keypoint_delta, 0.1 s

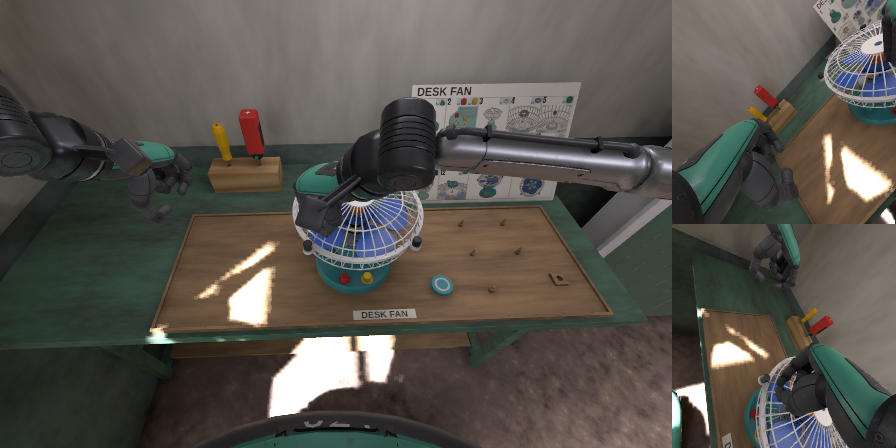R -23 351 285, 0 100 1, -72 -1 70, 0, tips 14 40 123, 17 54 124, 7 43 69, -10 39 61, -21 40 55. L -252 336 322, 0 100 0, -23 0 -97, 14, tips 18 -26 107, 17 -68 108, 6 -43 74, -10 -40 66, -21 -39 59. Base. Head 0 49. Camera 1426, 0 77 64, 100 0 0

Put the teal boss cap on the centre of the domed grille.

R553486499523501472477500528t501470502i497529501m499500505r500501504l500500504 L501500500501500504499500495t500500500i500500500m500500500l501500499 B500500500 E500500
